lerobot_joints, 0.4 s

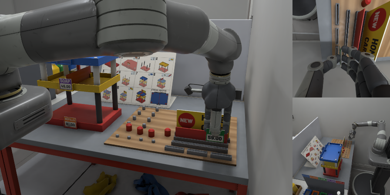R joints 104 79 77 95 -99 77 -34, 423 -498 115, 20 0 -98, 98 -2 20, 0, tips 0 -13 175, 30 8 178, 0 9 178, -30 9 178. Torso joints 822. Base. Camera -369 -525 491, 90 30 -33, 31 -95 -1
{"j1.pos": 104.5, "j2.pos": 78.8, "j3.pos": 76.8, "j4.pos": 94.9, "j5.pos": -98.7, "j6.pos": 76.9, "j7.pos": -33.8, "grip.pos": 0, "thumb_x.pos": 0.0, "thumb_y.pos": -12.6, "thumb_z.pos": 175.1, "index_x.pos": 30.3, "index_y.pos": 8.0, "index_z.pos": 177.7, "middle_x.pos": 0.0, "middle_y.pos": 8.5, "middle_z.pos": 177.9, "ring_x.pos": -30.3, "ring_y.pos": 9.0, "ring_z.pos": 177.6, "t1.pos": 822.2, "forward.pos": 0.0, "left.pos": 0.0, "turn_left.pos": 0.0}

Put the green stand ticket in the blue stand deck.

{"j1.pos": 106.1, "j2.pos": 73.1, "j3.pos": 82.3, "j4.pos": 106.9, "j5.pos": -97.6, "j6.pos": 79.1, "j7.pos": -23.7, "grip.pos": 0, "thumb_x.pos": 0.0, "thumb_y.pos": 0.2, "thumb_z.pos": 168.9, "index_x.pos": 30.3, "index_y.pos": 1.3, "index_z.pos": 175.0, "middle_x.pos": 0.0, "middle_y.pos": 0.7, "middle_z.pos": 175.4, "ring_x.pos": -30.3, "ring_y.pos": 2.2, "ring_z.pos": 175.7, "t1.pos": 822.6, "forward.pos": 0.2, "left.pos": 0.0, "turn_left.pos": 0.0}
